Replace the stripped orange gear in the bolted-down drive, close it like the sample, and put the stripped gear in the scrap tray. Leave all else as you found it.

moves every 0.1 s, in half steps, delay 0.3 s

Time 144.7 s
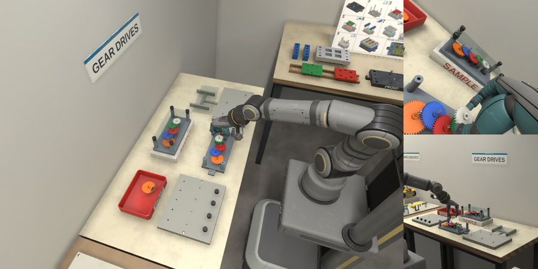C549 R516678404500600500415500553014t513519604i513555605m506537553e603608352

hold
hold
hold
R499502501
R499506501
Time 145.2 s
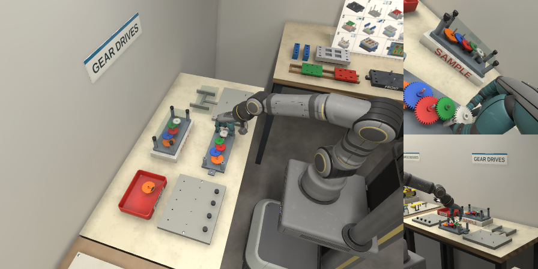C549 R520681411500600500415500553014t513519604i513555605m506537553e603607355

R496508502
R499508501
R499506501
hold
R499504501
R499504501
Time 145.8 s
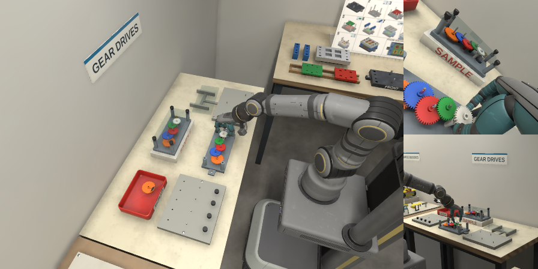C549 R520682411500600500415500553014t513519604i513555605m506537553e602607356

R499506501
R499506501
R500506500
R500506500
R500508500
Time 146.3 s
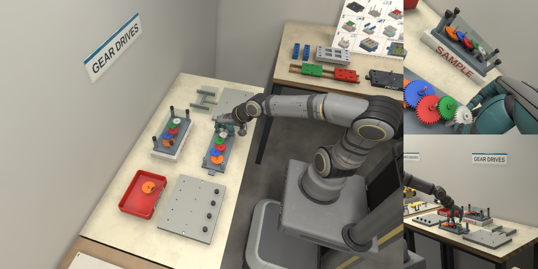C549 R520683411500600500415500553014t513519604i513555605m506537553e602607357

R499510501
R499512501
R499510501
R500508503
hold
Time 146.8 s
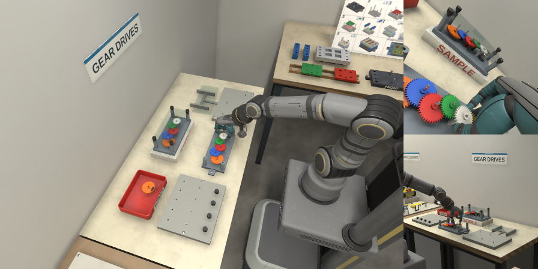C549 R520685411500600500415500553014t513520604i513555605m506537553e602607357

hold
hold
Rt500514497i502488497
R500498500t500505499i501495499
Rt500499500i500501500
R499496501i500501500
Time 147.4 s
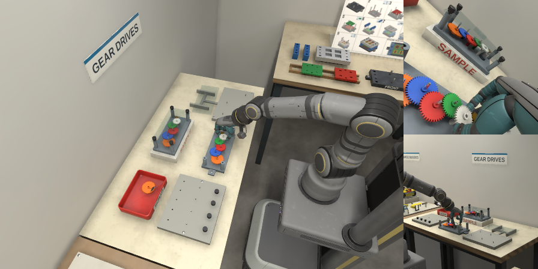C549 R520686411500600500415500553014t513519604i513555605m506537553e602607358

R499488501t500498500i500501500
R499478501t500498500i500502500
R500470500t500495500i500506500m500500501
R500466500t500494500i500508500m500499504
R500474500t500497500m500500505
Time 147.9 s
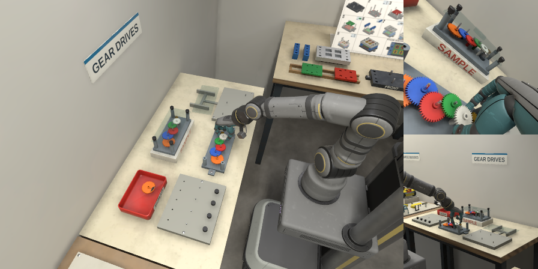C549 R520686411500600500415500553018t513517604i513557605m506537553e602607358

Rm499500505
Rm499500505
hold
Rm500500503
hold
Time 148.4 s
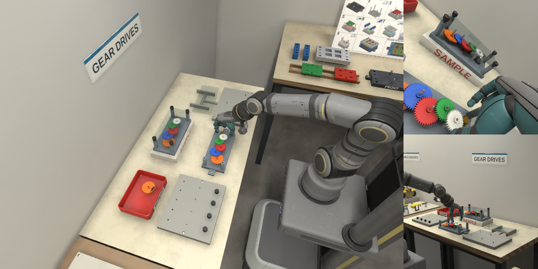C549 R520680411500600500415500553026t513513604i513565605m506537558e603607355

Rt500499500i500501500
Rt500495501i501507501m500500510
Rt500486501i504516501m499508528
Rt500480499i505520499m499532540
Rt500482498i505517498m500551533
Rt500488498i505509498m501542518
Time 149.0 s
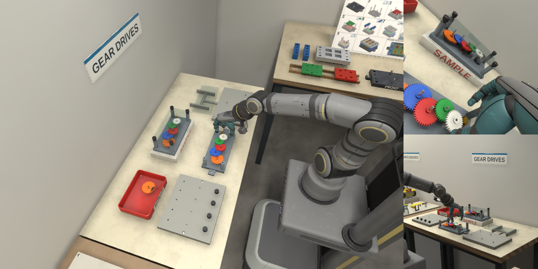C549 R520680411500600500415500553030t513510605i513569606m505536567e603607355

Ri503504499m501528503
Rm501511499
hold
R497496511500498500500t500510501i500494501m500494499
R493490524500494500500t500512501i500489501m500488500
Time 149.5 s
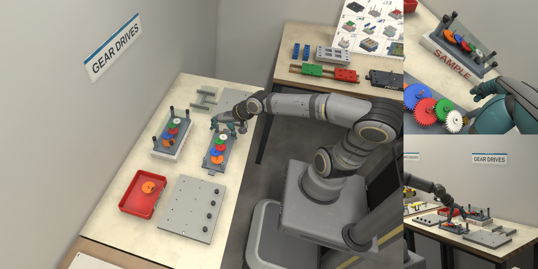C549 R520680411500600500415500553081t513490603i520589604m505586606e603607355

R488486547500490500500t500513501i500488501m500488500
R482484568499486499500t500512500i500489500m500487500
R477488591500484500500t500512500i500489500m500488500
R473492610500484500500t500513500i500489500m500488500
R469498622500486500500t500513500i500489500m500488500
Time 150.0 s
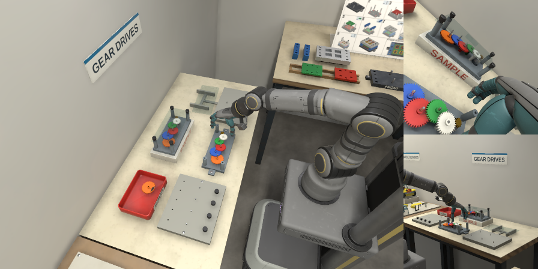C549 R519679415500600500414500550064t513502605i520578606m505578605e602607358

R466502628500486500500t500511500i500489500m500488500
R466508631500486500500t500501500i500499500m500499500
R468514629501486501500t500506499i500496499m500496499
R469518628501486501500t500502500i500496500m500497500
R467522627501486501500t500503499i500496499m500497499
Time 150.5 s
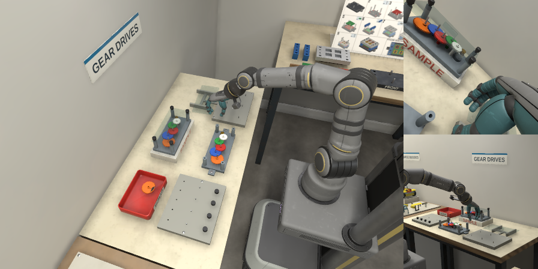C549 R513677437501600499409501541029t513519605i520561606m505560605e600607384

R470524618501484501500t501508498i500494499m500496499
R474524605501484501500t500499500i500499500m501500500
R479524585501486501500t500505499i500498500m500498500
R484524563500486500500t499497501i500501501m500501501
R490520540500488500500t500503500i500499500m500499500
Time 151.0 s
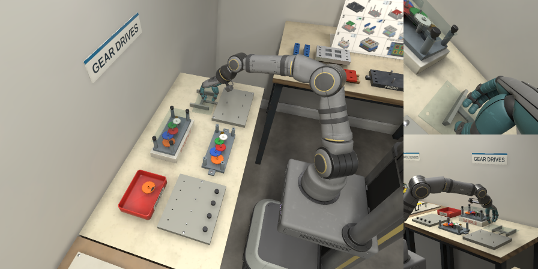C549 R507681462500600499405500531020t513524603i520556605m505556604e595619409

Rt500497501i500501500m500501501
R497504509
hold
R500500500
hold
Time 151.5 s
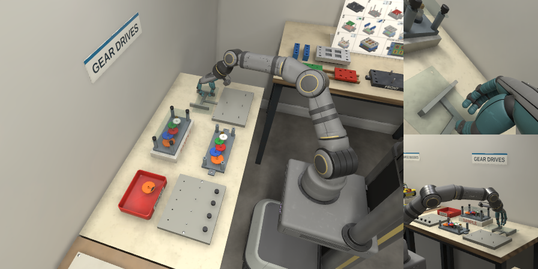C549 R504685472500600499403500523020t513524604i520556605m505556605e590630419

Ri500499500
R500506500
R500512500
R499516499
R499516499
R499514499
R500512500
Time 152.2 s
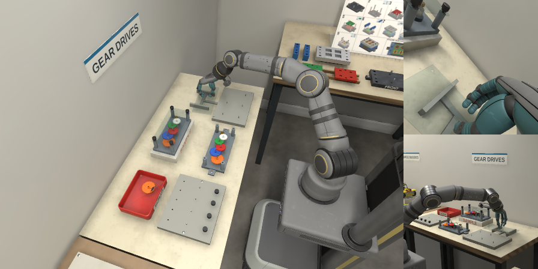C549 R504686472500600499403500523023t513522604i520556605m505557606e590631420

hold
R500504500
hold
hold
hold
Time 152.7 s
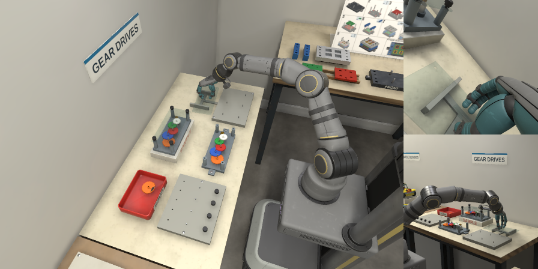C549 R504689472500600499403500523022t513522604i520556605m505557606e590631420

Rt500503500i500498500m500497500
Rt500505500i500496500m500494500
hold
Rt500504500i500496500m500494499
Rt500504500i500496500m500494499
Rt500504500i500496500m500495500
Rt500504500i500496500m500495500
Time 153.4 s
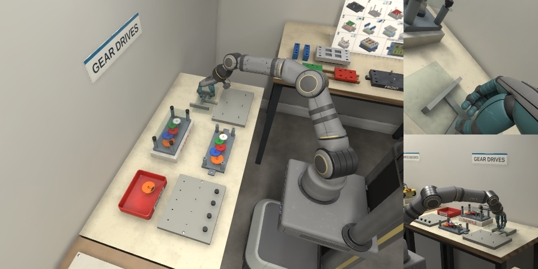C549 R504689472500600499403500523014t513526604i520553605m505552606e590631420

Rt500504500i500496500m500495500
Ri500495500m500499500
Rt499500500i500495500
Ri500495500
Rt500507498i499499499m500496498
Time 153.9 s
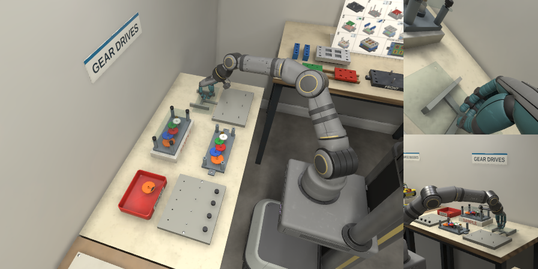C549 R504689472500600499403500523004t513530605i520547605m506546606e590631420

Rt501513496i499497498m499494498
Rt502516494i498496497m499493497
R500498500t502514495
R500494500
R500488500i499494498
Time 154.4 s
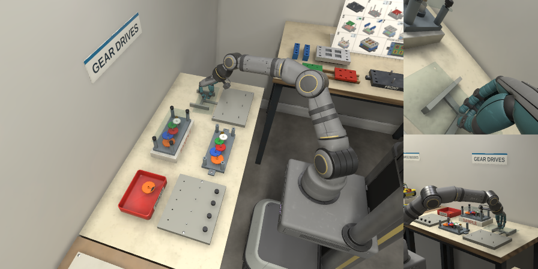C549 R504689472500600499403500523002t513531605i520545605m505545605e590631420

R500478500
R501470496
R505464483
R512460467500502500500e524466478
R519456443e536450462
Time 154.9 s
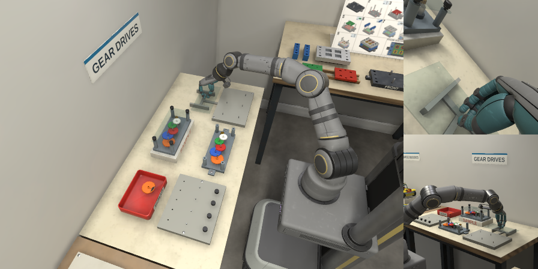C549 R504687472500600499403500523002t513532604i520546605m505545605e590631420

R525454419500504500500
R532454395500504500500
R535456376
R535468362500504500500
R534482355
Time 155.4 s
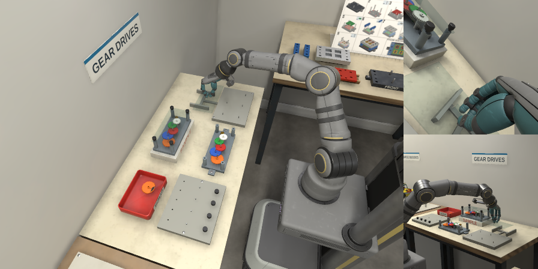C549 R507679463500600500403500524002t513532604i520546605m505545605e595624414

R529494351
R528502349500502497500
R522510350498504496500t500512496
R515514354
R510514368499504499500
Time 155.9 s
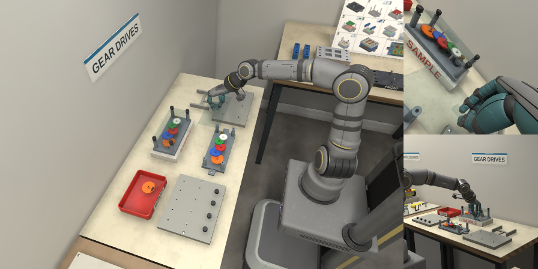C549 R514673435499600500403499526002t513532604i520546605m505545605e603609391

R506512387e500524370
R502514414499504501500
R501518438
R499516463
hold
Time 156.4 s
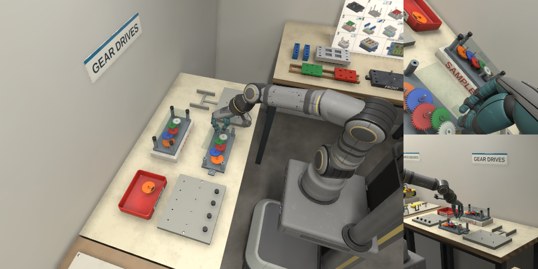C549 R517676408500600501404500529002t513531604i520546605m505545605e599608355

hold
hold
hold
R497502503500496500500
R497504503500494500500
R497508503500492500500
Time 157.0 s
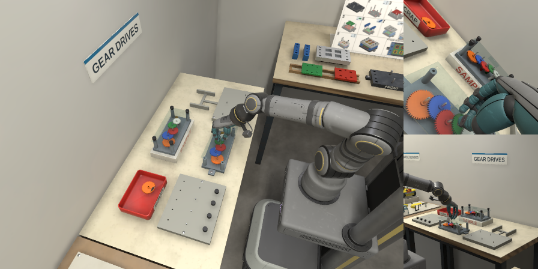C549 R517678402500600500405500530002t513531604i520546605m505545605e600610348

R497510503500492500500
R499512501
R499512501
hold
hold
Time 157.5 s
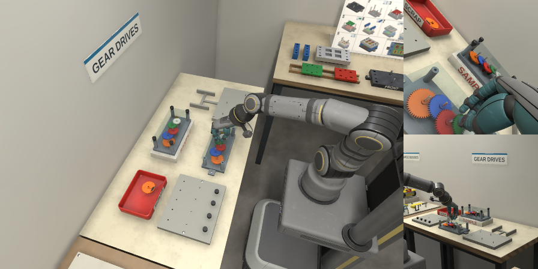C549 R516680402500600500403500526002t513531604i520546605m505545605e600609351

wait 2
Re509494514
Re518490531
Re525486543
Re525488543
Re522490541
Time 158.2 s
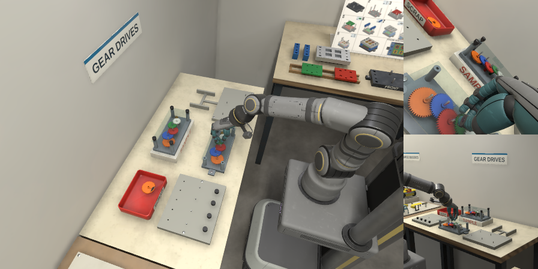C549 R516681402500600500403500525002t513531605i520546605m505545605e600609352

Re519492538
Re518494534
Re515496531
Rt501509497i499495498m500495497
R499500501t500502499i500499499m500498499e509498520
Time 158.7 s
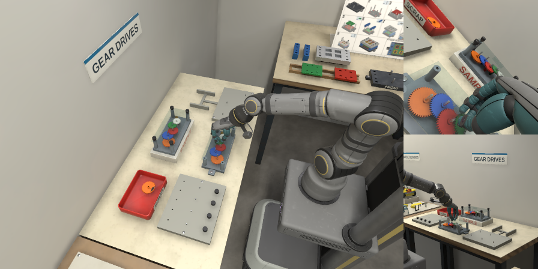C549 R516681402500600500403500525002t513531605i520546605m505545605e605606360

R499498501t500499500i500501500m500501500
Rt500499500i500502500m500502500
R499496501t500499500i500502500m500503500
R499492501t500498500i500503500m500503500
R500488497t500494500i500506500m500507500
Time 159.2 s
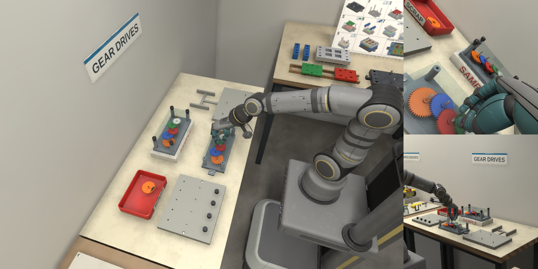C549 R516681402500600500403500525004t513530605i520546605m505545605e607606365

R500482483501502501500t500491500i500510500m500511500
R496478463t500493500m500509500
R494478436500502503500
R492482412500502503500
R492486387
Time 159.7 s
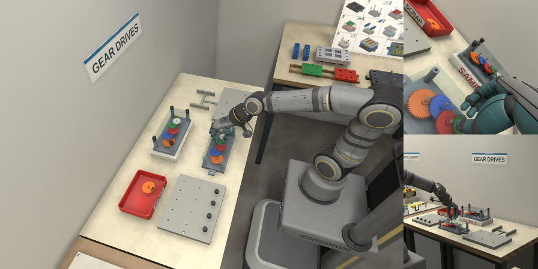C549 R516679401500600500403500525016t513525605i520552605m505553605e608606364

R489494370500502503500
R490508363500504503500
R488524364
R490538377
R491544394499502501500
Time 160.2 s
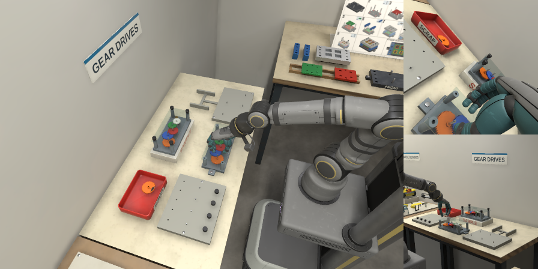C549 R515676384498600501404498527025t512520605i520558605m505558605e613607356

R494546417499502501500
R494542439500504503500
R498538465
R498532484
R498528496
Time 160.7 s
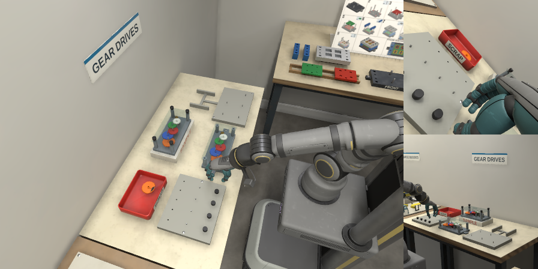C549 R513682360497600501404497529025t512520605i520558605m505558605e613610347

R499524501
R499520501
R499514501
hold
hold
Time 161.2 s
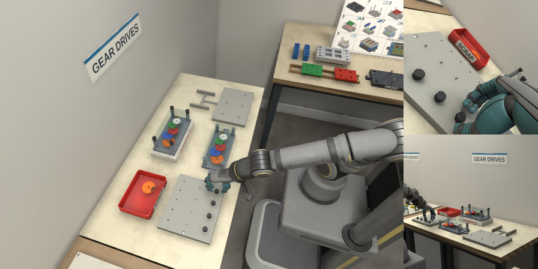C549 R512689355496600502405496530025t512520605i520558605m505558605e611611344

hold
Rt500505500i500497500m500497500
Rt500506500i500496500m500495500
Rt500506500i500496500m500495500
Rt500506500i500495500m500495500
Rt500506500i500496500m500495500
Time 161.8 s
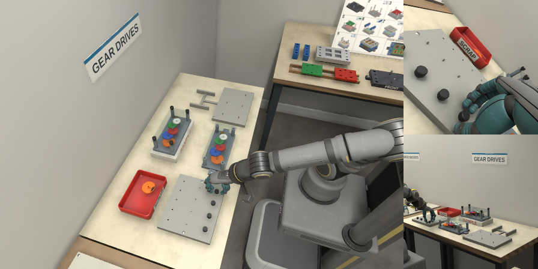C549 R512691355496600502405496530023t512522605i520557605m505557605e610611344

Rt500506500i500495500m500495500
Ri500495500m500495500
Rt500501499i500495500m500499500
Rt501508497i499498499m500497498
Rt501514495i499496498m500495497
